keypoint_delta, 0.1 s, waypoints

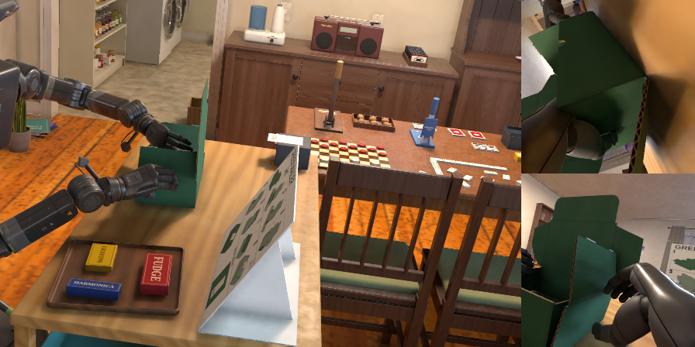R -175 707 1568, 46 58 68, 69 -71 13, 46, tips 15 16 125, 21 77 125, 4 78 125, -12 78 122, -27 80 110. L -137 723 1837, 93 37 2, -3 4 100, 0, tips 15 -41 124, 20 -53 126, 4 -53 125, -13 -48 122, -28 -50 110. Base. Camera 779, 5 38 92, 99 -12 0

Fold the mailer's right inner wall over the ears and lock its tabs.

R504488521503518479491505508t500500500i500501500m500500500r500500500l500500500 L500510501500500502500500502t502478490i499515494m501508496r500500500l500500500 B500500500
